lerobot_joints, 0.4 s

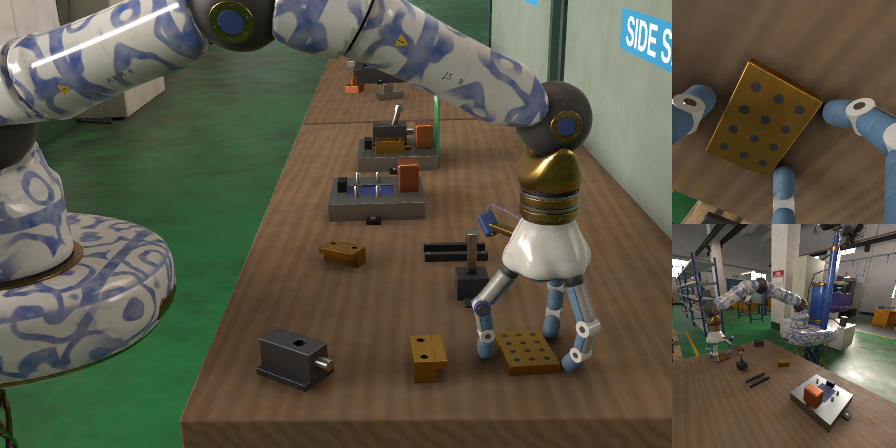R joints 13 63 25 61 -26 60 4, 666 -3 15, 0 0 -100, 99 16 0, 78, tips 0 -61 147, 35 20 147, -34 20 147. Torso joints 535. Base. Camera 551 -791 449, -13 93 -35, 99 12 -5
{"j1.pos": 12.6, "j2.pos": 63.2, "j3.pos": 25.3, "j4.pos": 61.2, "j5.pos": -26.0, "j6.pos": 60.5, "j7.pos": 3.5, "grip.pos": 55, "thumb_x.pos": 0.0, "thumb_y.pos": -61.4, "thumb_z.pos": 146.9, "index_x.pos": 34.6, "index_y.pos": 20.1, "index_z.pos": 146.7, "middle_x.pos": -34.4, "middle_y.pos": 19.8, "middle_z.pos": 146.9, "t1.pos": 534.8, "forward.pos": 0.0, "left.pos": 0.0, "turn_left.pos": 0.0}

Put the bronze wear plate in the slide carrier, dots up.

{"j1.pos": 12.6, "j2.pos": 63.3, "j3.pos": 25.3, "j4.pos": 61.3, "j5.pos": -26.0, "j6.pos": 60.3, "j7.pos": 3.5, "grip.pos": 48, "thumb_x.pos": 0.0, "thumb_y.pos": -41.9, "thumb_z.pos": 146.9, "index_x.pos": 34.6, "index_y.pos": 20.2, "index_z.pos": 146.7, "middle_x.pos": -33.7, "middle_y.pos": 20.2, "middle_z.pos": 146.7, "t1.pos": 534.8, "forward.pos": -0.1, "left.pos": -0.1, "turn_left.pos": 0.0}
